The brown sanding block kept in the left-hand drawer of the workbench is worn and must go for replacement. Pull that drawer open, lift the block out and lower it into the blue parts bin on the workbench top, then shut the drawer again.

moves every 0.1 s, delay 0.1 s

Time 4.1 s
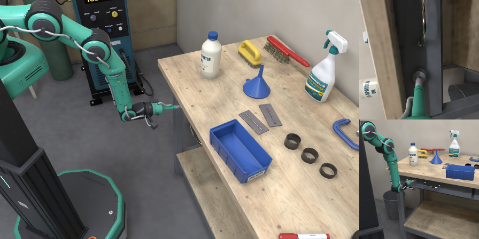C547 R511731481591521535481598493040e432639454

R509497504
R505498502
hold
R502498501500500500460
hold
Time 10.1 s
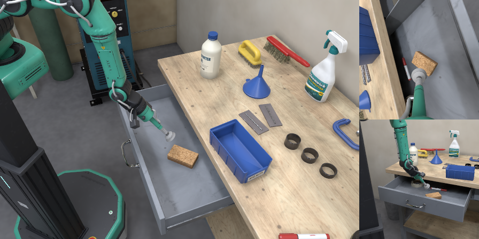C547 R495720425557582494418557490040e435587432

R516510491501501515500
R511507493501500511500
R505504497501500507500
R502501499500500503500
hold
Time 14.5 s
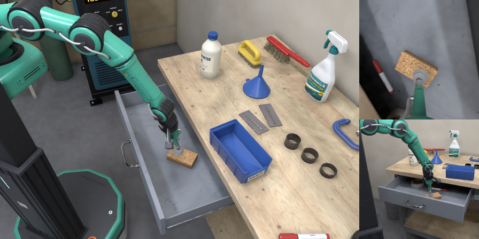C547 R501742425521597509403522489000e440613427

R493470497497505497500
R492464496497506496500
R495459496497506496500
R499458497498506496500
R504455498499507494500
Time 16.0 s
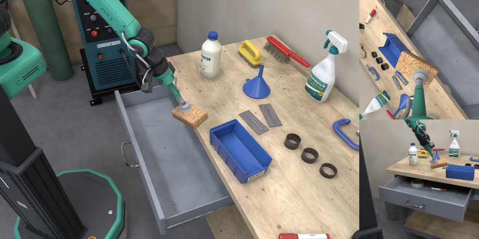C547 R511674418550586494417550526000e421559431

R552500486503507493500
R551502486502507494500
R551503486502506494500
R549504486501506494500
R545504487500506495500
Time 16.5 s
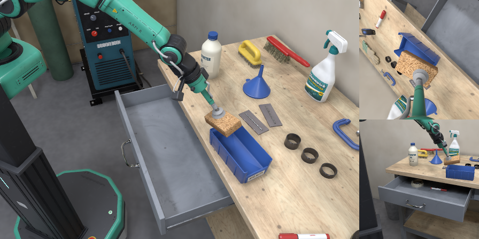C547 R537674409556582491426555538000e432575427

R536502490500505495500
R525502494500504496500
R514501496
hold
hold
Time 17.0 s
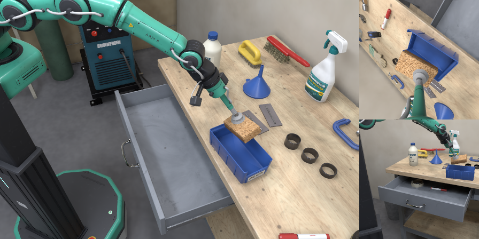C547 R549674405559580488431558544000e439590426

hold
hold
hold
R505502500
hold
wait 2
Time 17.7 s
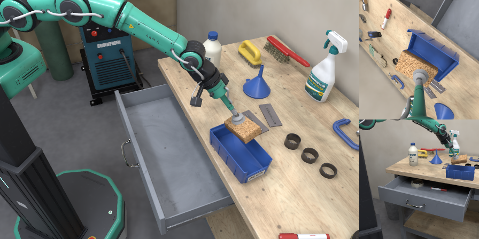C547 R550675405559580488431558544000e439591426

hold
R500509501501501501500
R498519502501502504500
R498528502501502505500
R500532502501501505500
R502533501501500504500
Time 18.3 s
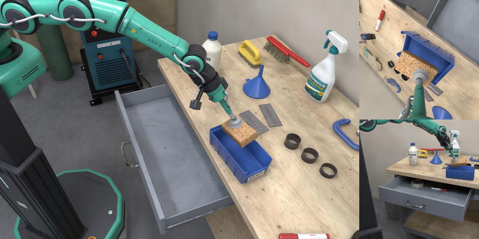C547 R548681406554583488429553546000e440596427

R503531500501500503500
R504526500501500502500
R504520500500500501500
R505515500500500501500
R505512500500500502530
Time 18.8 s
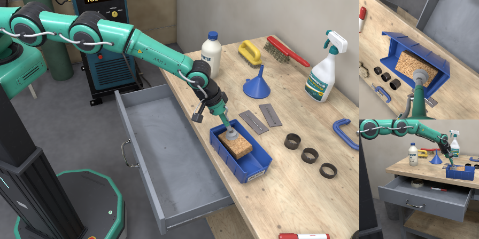C547 R547696406548587490425547547000e442612426

hold
R506503500
R506501500500500499500
hold
hold
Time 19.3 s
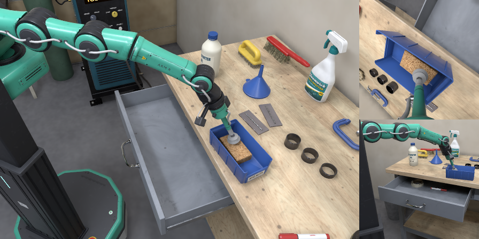C547 R549699406546588490424545547040e441616426

hold
R498500500
hold
hold
hold
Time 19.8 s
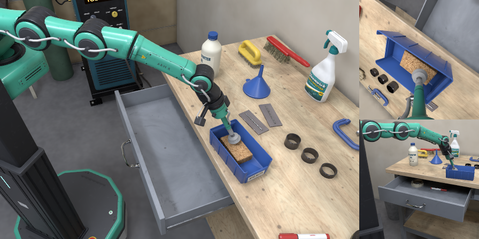C547 R549699406547588490424545547040e441616426

R498488501500500498500
R497475501500500496500
R496460501499500494500
R491456502499499493500
R479461507499497495500
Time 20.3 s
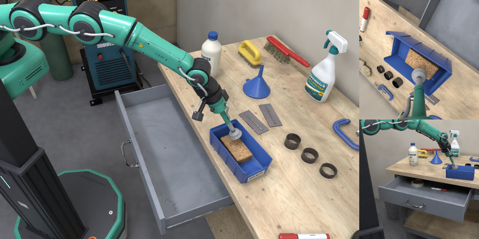C547 R548690406551585489427550547040e441600426

R464476511498496498500
R454492516498495500500
R449504518498494503500
R447510518497493504500
R449510517497493503500
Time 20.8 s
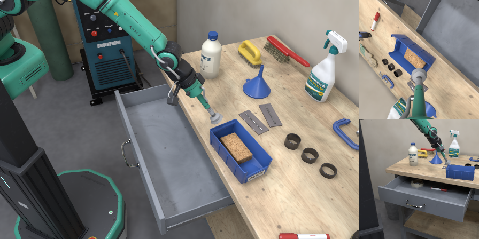C547 R529680412556583491426554539040e430572429

R453510516498494503500
R459509514498495503500
R460510514498495503500
R455512516498494503500
R451514518497493503500
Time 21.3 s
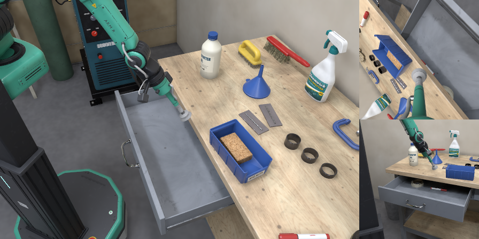C547 R505685420553585493420552528040e423563432

R450516518497493503500
R450517517497493503500
R451517517498492503500
R451518517498492502500
R451519517498492502500
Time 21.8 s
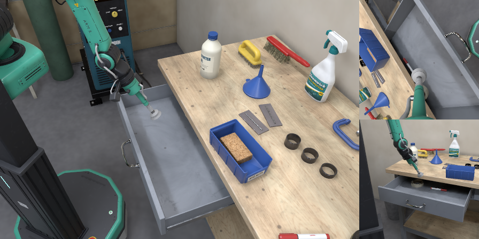C547 R478694430549587495414549514040e418560435

R452520516498491503500
R452521516498491503500
R453523516498490502500
R455526515498490502500
R462531513498492502500
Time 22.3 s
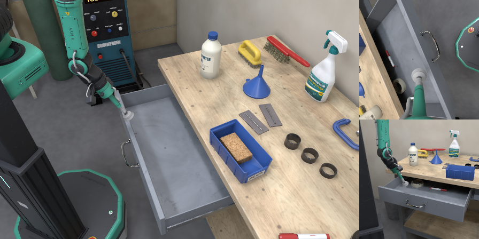C547 R452706439546589500411546498040e420566439

R475541508499495501500
R490546505500497500500
R500542503
R507530503500499500500
R512514505500498499500
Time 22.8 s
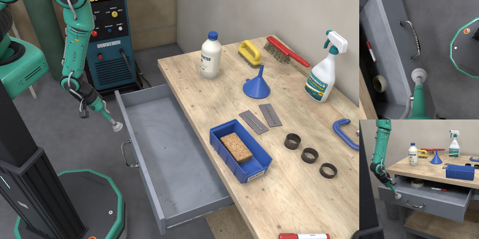C547 R441727443545589502411545489040e429589443

R516503506501498498500
R519500507502498494500
R525499508503497490500
R527498510504496489500
R529498510504497489500
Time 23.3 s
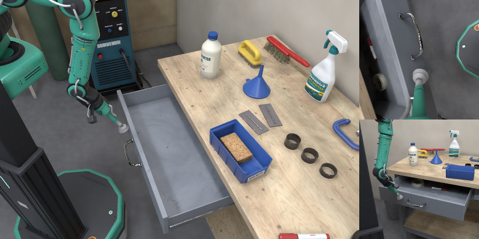C547 R448731446551586506415551486040e431595443

R529499510504497488500
R531499511505496486500
R534498512505495484500e513527493
R538498514505495482500
R540499515505495482500
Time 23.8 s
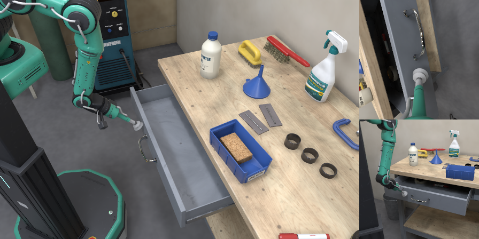C547 R463731452569570517431571486040e434606440

R540499515505495482500
R539499514505496482500
R539499514505496482500
R539499515504496482500
R540499516504496484500
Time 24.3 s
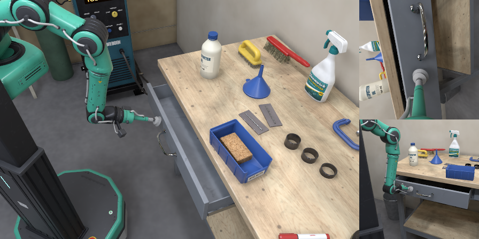C547 R483731459586541530461591489040e434624439

R542499517503497487500
R544499517502498492500
R542499516
R537498514500500499500
R528499511
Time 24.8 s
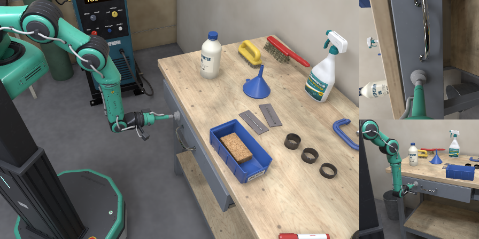C547 R505731467591520536481598493040e432638443

R520500508
R515501506
R513501505
R511501505
R509500504
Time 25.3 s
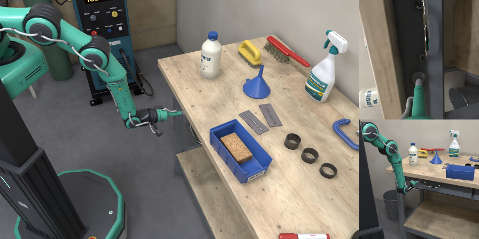C547 R517731472591520536481598493040e433640446

R506499503
R503498501
hold
hold
hold
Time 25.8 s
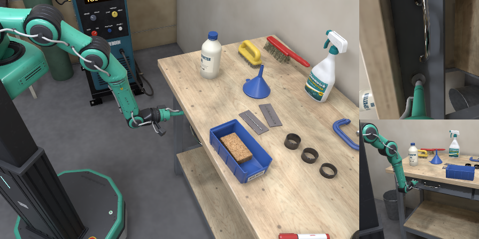C547 R519731473591521536481598493040e432641446

R492498497
R479497492
R466498487499500501500
R457497484499500503500
R453491482498500506500
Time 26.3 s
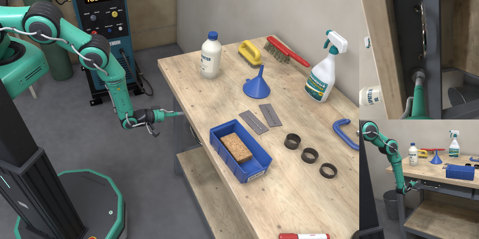C547 R511731470591521535480598492040e433638445

R453486482496500509500
R456483484495500512500
R461482486495500514500
R471485489496500511500
R481490493497500507500
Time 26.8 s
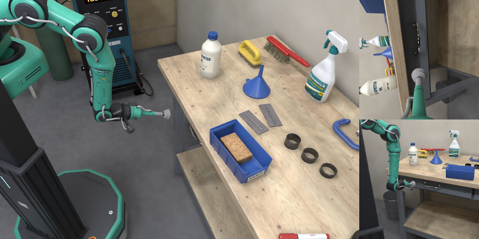C547 R487724461585540532462591485040e435616439

R490496497499500504500
hold
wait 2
R500499500
hold
R498498500
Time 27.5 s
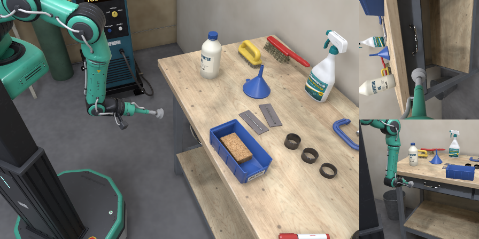C547 R482721459582547531456588483040e435610437

R497498500
R497498500
hold
hold
hold
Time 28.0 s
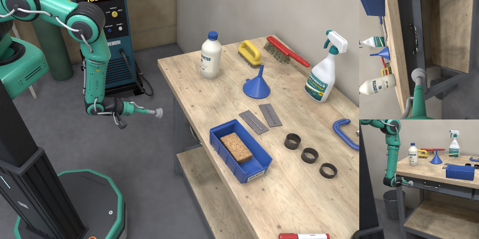C547 R481720459583547531456588483040e434609437

hold
hold
hold
hold
hold
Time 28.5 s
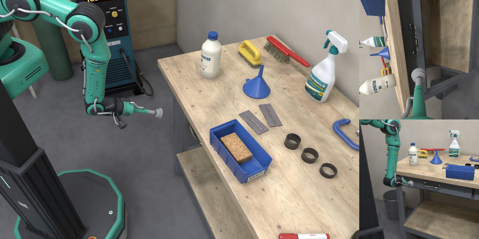C547 R481721459582547531456588483040e434609437

hold
hold
hold
hold
hold
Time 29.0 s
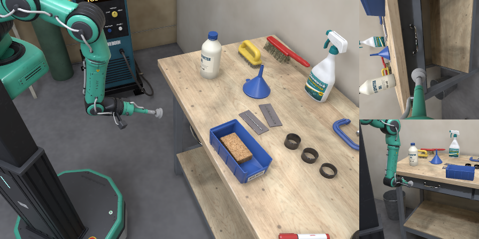C547 R481721459582547531456588483040e434609437

done
